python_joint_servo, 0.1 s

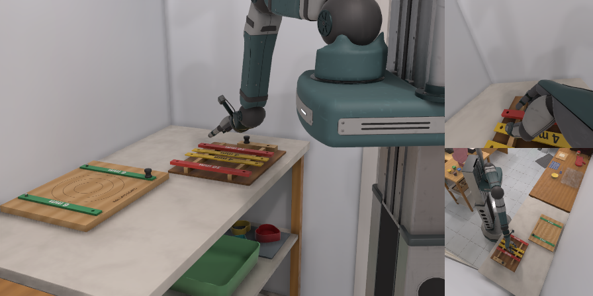R joints 69 77 89 -48 68, 340 -614 103, 74 -36 -57, -44 -90 0, 20, tips 15 23 124, 15 71 125, 6 44 74. Torso joints 817. Base. Camera 279 996 587, 2 -95 -32, -100 -2 -2
arm.servo_j([1.198, 1.337, 1.547, -0.843, 1.180])
arm.gripper.move(0.020)
arm.move_thumb(0.015, 0.023, 0.124)
arm.move_index(0.015, 0.071, 0.125)
arm.move_middle(0.006, 0.044, 0.074)
torso.move(0.817)
base.move(0.000, 0.000, 0.000)

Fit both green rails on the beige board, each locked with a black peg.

arm.servo_j([1.283, 1.382, 1.429, -0.777, 1.184])
